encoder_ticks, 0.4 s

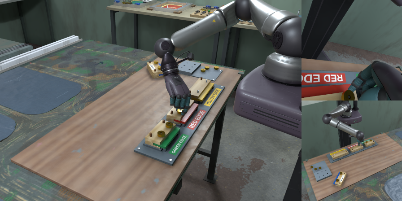R joints 45 87 68 103 126 -77 70, 373 57 59, 0 0 -100, -91 41 0, 10, tips 16 29 124, 16 64 125, 7 45 63, -10 43 56, -22 42 51. Torso joints 777. Base. Camera -96 808 602, 55 -67 -50, -77 -64 1
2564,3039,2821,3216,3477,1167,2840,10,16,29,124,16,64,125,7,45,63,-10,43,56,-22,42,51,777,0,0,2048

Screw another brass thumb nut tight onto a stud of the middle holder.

2491,3025,2829,3206,3439,1062,2696,20,15,23,124,16,70,125,7,43,69,-10,41,60,-22,41,54,776,0,0,2048
